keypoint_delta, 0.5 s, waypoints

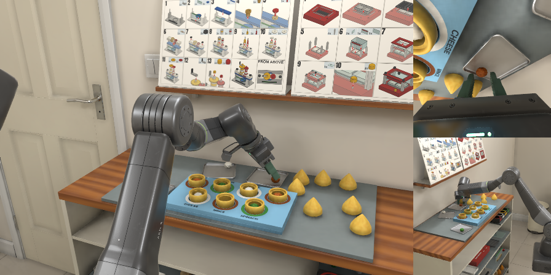R 187 516 1036, 51 85 14, -27 0 96, 34. Base. Camera 1385, -1 35 94, 100 4 0

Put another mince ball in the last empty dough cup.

R509514502497500506500501495 B501500500
